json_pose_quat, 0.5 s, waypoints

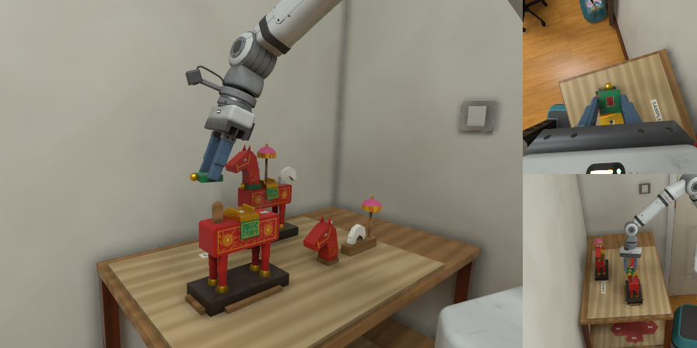R 506 373 1077, -2 37 -93, 100 8 0, 39. Camera -80 515 1177, 91 -38 -17, -38 -92 2
{"arm": {"position": [0.506, 0.373, 1.077], "rotation": [0.135, -0.667, -0.722, -0.128], "gripper": 0.039}}

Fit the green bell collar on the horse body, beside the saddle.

{"arm": {"position": [0.494, 0.360, 1.050], "rotation": [0.149, -0.588, -0.787, -0.110], "gripper": 0.038}}
